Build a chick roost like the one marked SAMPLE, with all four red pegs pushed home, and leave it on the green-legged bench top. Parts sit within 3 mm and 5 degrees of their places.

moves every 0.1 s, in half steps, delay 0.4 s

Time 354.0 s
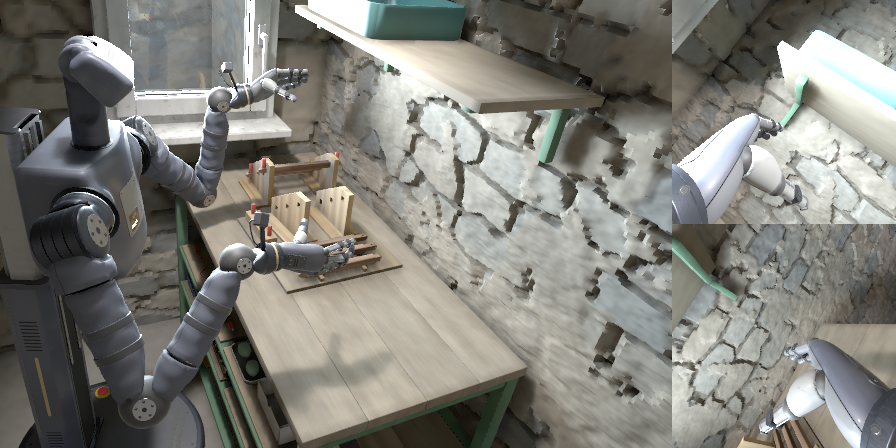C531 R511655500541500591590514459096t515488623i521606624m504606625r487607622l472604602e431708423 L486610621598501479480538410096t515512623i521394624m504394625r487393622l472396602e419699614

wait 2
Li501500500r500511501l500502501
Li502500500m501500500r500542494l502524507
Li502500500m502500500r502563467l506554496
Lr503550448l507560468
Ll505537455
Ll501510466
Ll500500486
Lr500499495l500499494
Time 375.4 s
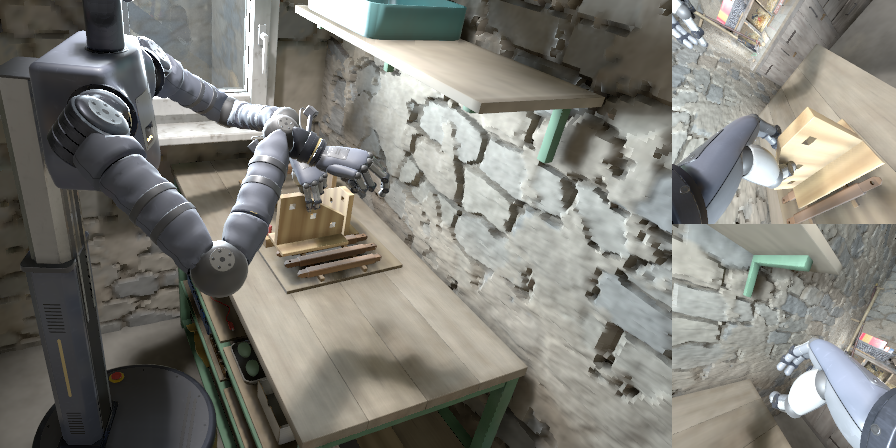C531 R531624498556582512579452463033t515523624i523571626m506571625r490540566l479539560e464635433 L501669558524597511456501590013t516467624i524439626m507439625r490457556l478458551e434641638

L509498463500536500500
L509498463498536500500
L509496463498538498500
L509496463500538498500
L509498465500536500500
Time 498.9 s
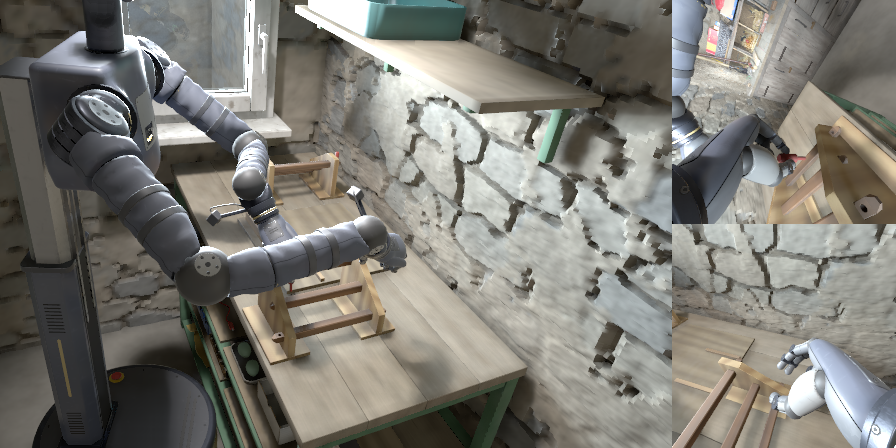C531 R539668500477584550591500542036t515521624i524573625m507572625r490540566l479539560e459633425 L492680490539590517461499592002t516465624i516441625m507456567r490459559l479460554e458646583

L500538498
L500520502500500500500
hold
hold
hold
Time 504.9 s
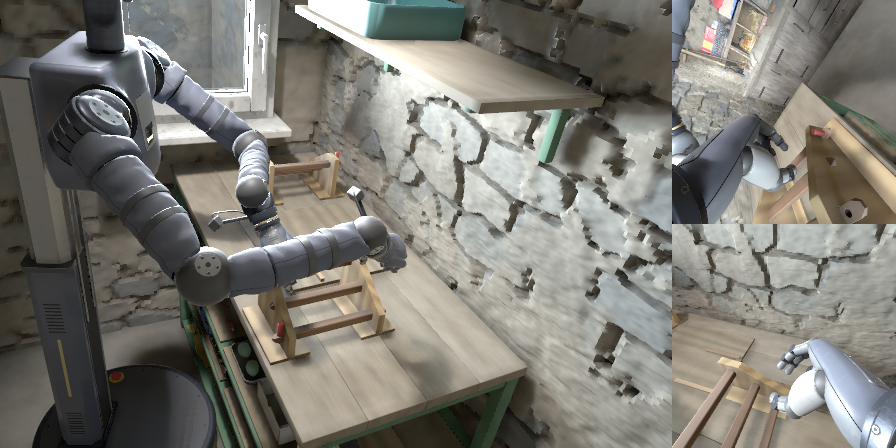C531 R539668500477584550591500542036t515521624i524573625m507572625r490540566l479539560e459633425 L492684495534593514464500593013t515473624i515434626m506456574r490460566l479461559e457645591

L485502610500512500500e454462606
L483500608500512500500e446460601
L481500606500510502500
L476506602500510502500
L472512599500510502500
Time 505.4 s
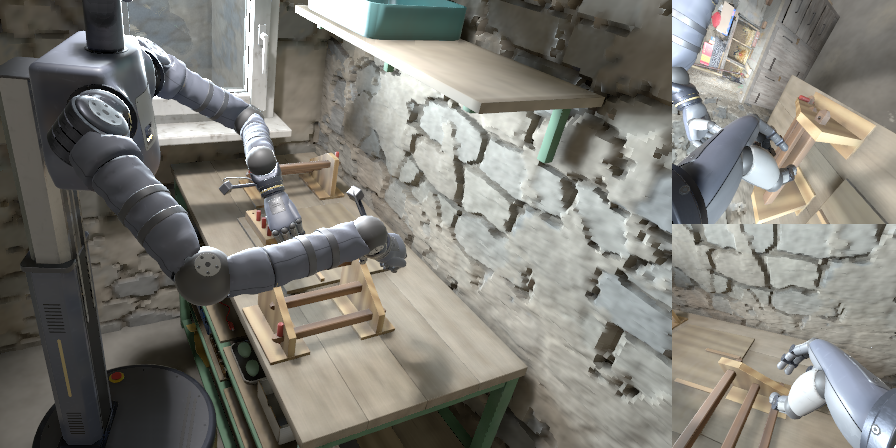C531 R539668500477584550591500542036t515521624i524573625m507572625r490540566l479539560e459633425 L489682525535593509476499597013t515473624i515434626m506456574r490460566l479461559e450639622

L469516593500510502500
L467518589500508502500
L465522583502508502500
L464522579502508500500
L466522577500508500500
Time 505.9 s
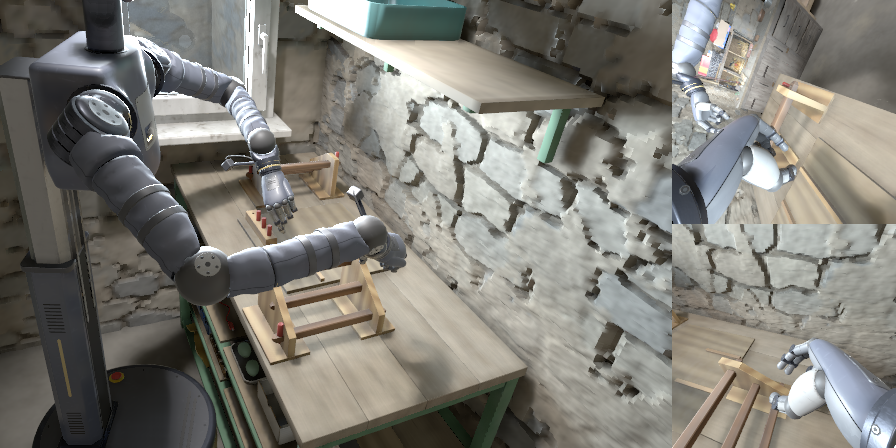C531 R539668500477584550591500542036t515521624i524573625m507572625r490540566l479539560e459633425 L483683554535593505486500599013t515473624i515434626m506456574r490460566l479461559e433627647

L468524577500508502500
L468524575500506502500
L468522571500506500500
L468522571500508500500
L466522571500508500500
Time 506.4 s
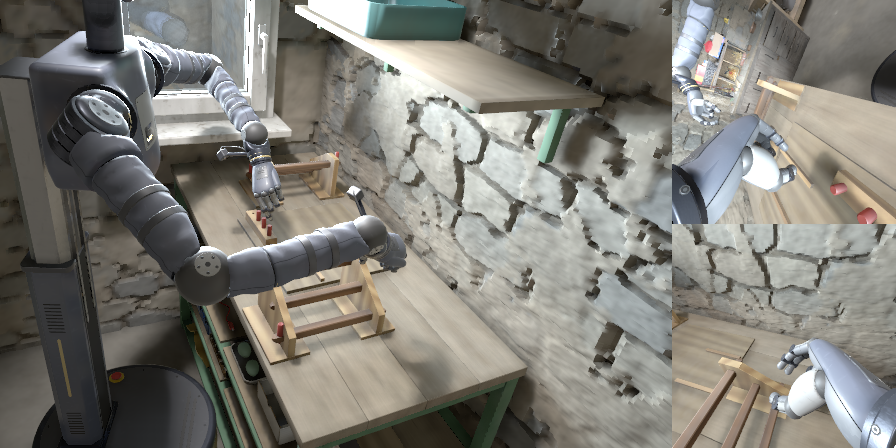C531 R539668500477584550591500542036t515521624i524573625m507572625r490540566l479539560e459633425 L474689577535593503494499600013t515473624i515434626m506456574r490460566l479461559e413616660

L467522569500506500500
L469520565500506502500
L476516554500506502500
L483512538500504500500
L489508519
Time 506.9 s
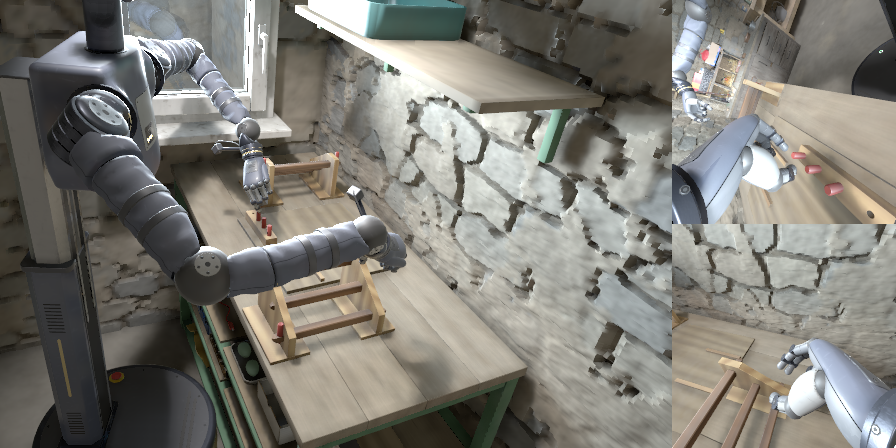C531 R539668500477584550591500542036t515521624i524573625m507572625r490540566l479539560e459633425 L464695597535594500500500600013t515473624i515434626m506456574r490460566l479461559e399608664

L496502504502502500500
L500500500
hold
L502502500
L504514500
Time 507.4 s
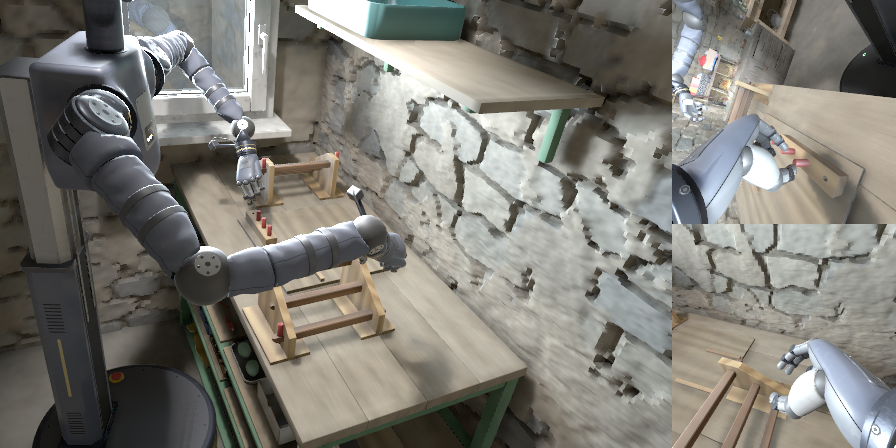C531 R539668500477584550591500542036t515521624i524573625m507572625r490540566l479539560e459633425 L459699609535594499504500600013t515473624i515434626m506456574r490460566l479461559e392604665

L510526499498500500500
L514536499
L516540499
L512534499
L508524499
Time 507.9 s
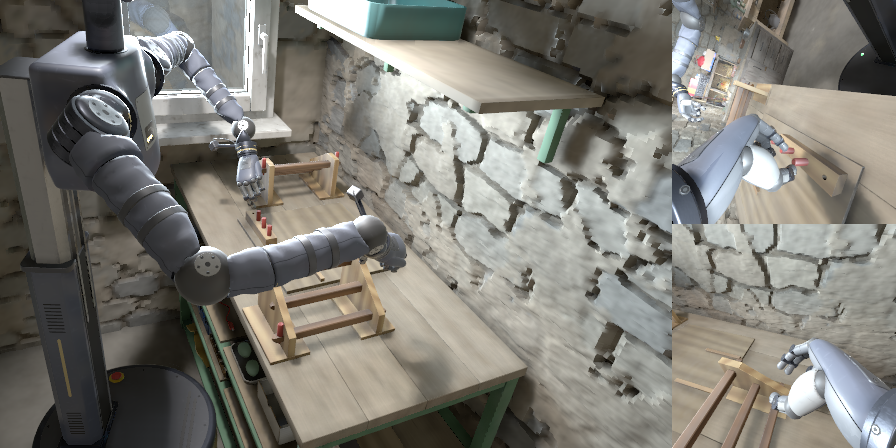C531 R539668500477584550591500542036t515521624i524573625m507572625r490540566l479539560e459633425 L459700609535594499504499600013t515473624i515434626m506456574r490460566l479461559e393605665

L504512500
hold
hold
L500500500t500497501i500505500
Lt500496501
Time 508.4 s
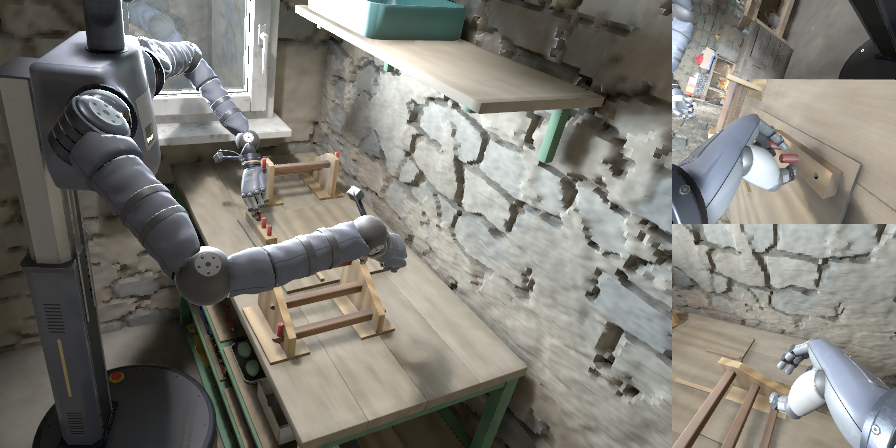C531 R539668500477584550591500542036t515521624i524573625m507572625r490540566l479539560e459633425 L462709609534594498504500600013t515473624i515434626m506456574r490460566l479461559e398612664

L500500500500502502500t500495500i500506500
Lt500494500i500506500
L500500500500500500500t500494500i500506500
Lt500497500i501505500
Lt501496498i501506498m500500499r500500499
Lt501494497i501507497m500500497r500500497l500500498
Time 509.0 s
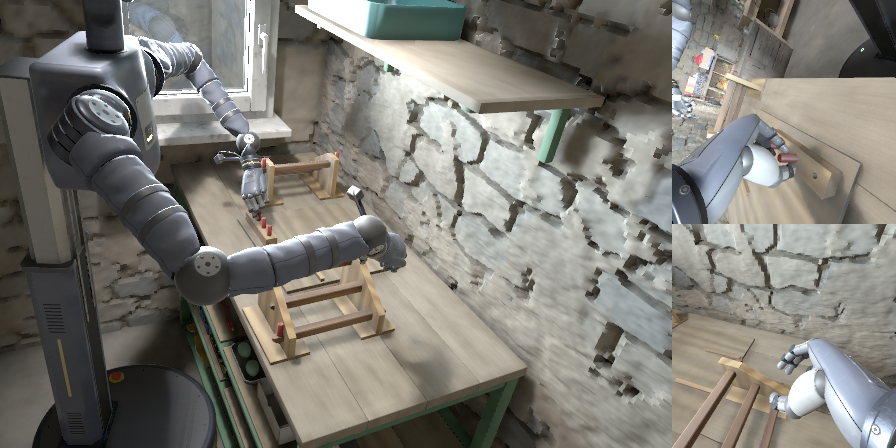C531 R539668500477584550591500542036t515521624i524573625m507572625r490540566l479539560e459633425 L463710609534594498505500600007t515469625i516439626m506456574r490460566l479461559e399612663

Lt501491497i501507497
Li501508498m500500497r500500497l501500497
Lm500500497r500500497
Lm500500497l500500498
Lm500500497r499500497l500499498
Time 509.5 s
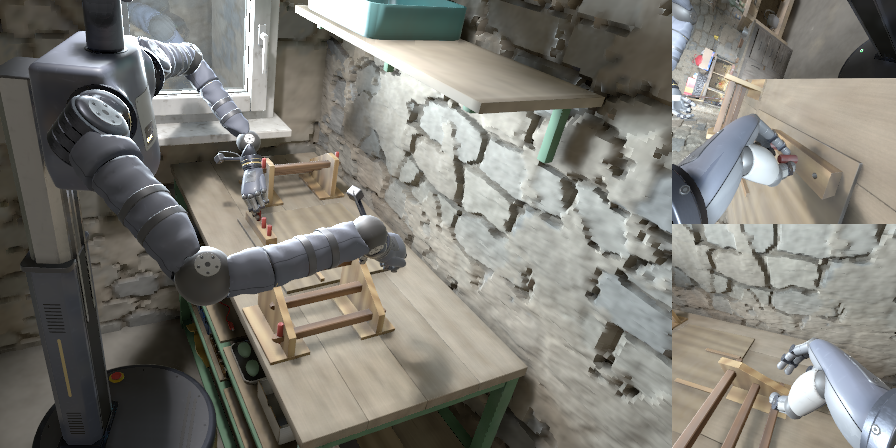C531 R539668500477584550591500542036t515521624i524573625m507572625r490540566l479539560e459633425 L462710609534594498505500600003t515467624i516443626m506456573r490460565l479461559e399612664

L500498500
L500486500
L500472500m500500499r500499499l500499499
L500464500
L500460500
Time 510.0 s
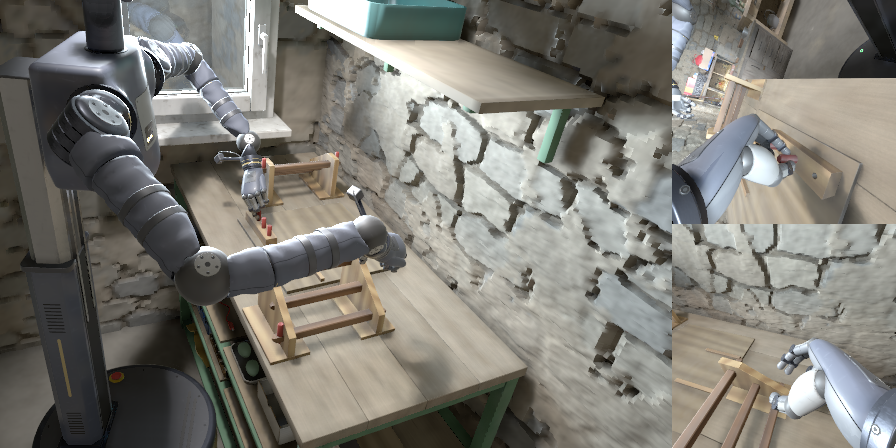C531 R539668500477584550591500542036t515521624i524573625m507572625r490540566l479539560e459633425 L462710609534594498505500600002t515466624i516443626m506456568r490460561l479460555e399612663

L500454502
L500448500
L500454500
L500466500
L500482500
